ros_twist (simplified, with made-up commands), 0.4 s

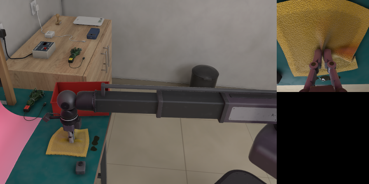R 629 686 764, 0 1 -100, 72 -70 0, 4. Camera -91 1018 1531, 60 -57 -57, -66 -75 6

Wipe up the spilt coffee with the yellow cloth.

twist: {linear: {x: -0.130, y: -0.040, z: 0.000}, angular: {x: 0.00, y: 0.00, z: 0.00}}
gripper: {position: 0.000}
